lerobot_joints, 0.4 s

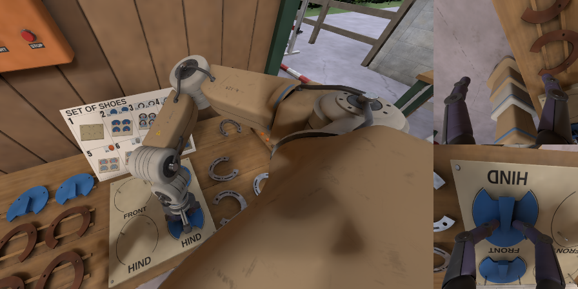R joints 87 8 -114 119 -69 -17 137, 252 -115 39, 2 3 -100, 47 88 3, 23, tips 0 -20 145, 0 20 146. L joints 105 47 -123 124 -66 -4 -67, 307 311 97, 0 0 -100, 64 -77 0, 126, tips 0 75 146, 0 -74 147. Torso joints 535. Base. Head -51 50. Camera 67 -59 600, 40 -51 -76, -78 -62 0
{"right_j1.pos": 86.9, "right_j2.pos": 8.2, "right_j3.pos": -114.4, "right_j4.pos": 118.9, "right_j5.pos": -68.6, "right_j6.pos": -16.8, "right_j7.pos": 136.6, "right_grip.pos": 18, "right_thumb_x.pos": 0.0, "right_thumb_y.pos": -19.7, "right_thumb_z.pos": 145.1, "right_index_x.pos": 0.0, "right_index_y.pos": 19.9, "right_index_z.pos": 146.3, "left_j1.pos": 105.1, "left_j2.pos": 47.2, "left_j3.pos": -122.9, "left_j4.pos": 124.2, "left_j5.pos": -66.2, "left_j6.pos": -4.2, "left_j7.pos": -66.7, "left_grip.pos": 100, "left_thumb_x.pos": 0.0, "left_thumb_y.pos": 74.6, "left_thumb_z.pos": 146.0, "left_index_x.pos": 0.0, "left_index_y.pos": -74.1, "left_index_z.pos": 146.5, "t1.pos": 534.9, "forward.pos": 0.0, "left.pos": 0.0, "turn_left.pos": 0.0, "pan.pos": -51.4, "tilt.pos": 49.7}

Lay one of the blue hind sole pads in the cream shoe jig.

{"right_j1.pos": 88.8, "right_j2.pos": 8.5, "right_j3.pos": -113.0, "right_j4.pos": 121.1, "right_j5.pos": -69.8, "right_j6.pos": -15.1, "right_j7.pos": 138.5, "right_grip.pos": 21, "right_thumb_x.pos": 0.0, "right_thumb_y.pos": -22.0, "right_thumb_z.pos": 146.3, "right_index_x.pos": 0.0, "right_index_y.pos": 20.6, "right_index_z.pos": 146.3, "left_j1.pos": 105.1, "left_j2.pos": 47.2, "left_j3.pos": -122.9, "left_j4.pos": 124.2, "left_j5.pos": -66.2, "left_j6.pos": -4.2, "left_j7.pos": -66.7, "left_grip.pos": 100, "left_thumb_x.pos": 0.0, "left_thumb_y.pos": 74.6, "left_thumb_z.pos": 146.0, "left_index_x.pos": 0.0, "left_index_y.pos": -74.1, "left_index_z.pos": 146.5, "t1.pos": 534.9, "forward.pos": 0.0, "left.pos": 0.0, "turn_left.pos": 0.0, "pan.pos": -51.4, "tilt.pos": 49.7}
